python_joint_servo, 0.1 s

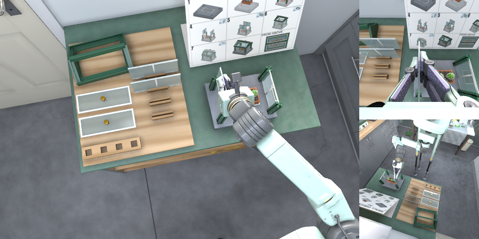R joints 71 104 -66 111 -95 71 39, 800 -77 230, 70 8 -71, 12 -99 0, 2. Torso joints 590. Base. Camera 519 84 1035, 22 -2 -98, -8 -100 1
arm.servo_j([1.248, 1.817, -1.151, 1.930, -1.658, 1.243, 0.685])
arm.gripper.move(0.002)
torso.move(0.590)
base.move(0.000, 0.000, 0.000)

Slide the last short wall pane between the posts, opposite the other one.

arm.servo_j([1.248, 1.812, -1.157, 1.934, -1.665, 1.238, 0.688])
arm.gripper.move(0.000)
